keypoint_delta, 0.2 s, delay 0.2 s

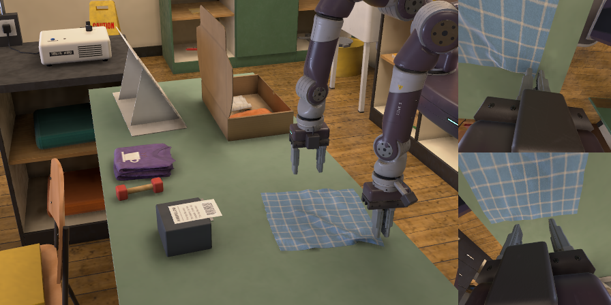R 202 729 1297, 0 100 1, -99 0 -13, 57. L 355 786 1087, -1 100 -6, 99 2 13, 12. Base. Camera 815, 0 47 89, 100 1 0

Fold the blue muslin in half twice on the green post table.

R500500500 L460467493531499512482501506 B500500500
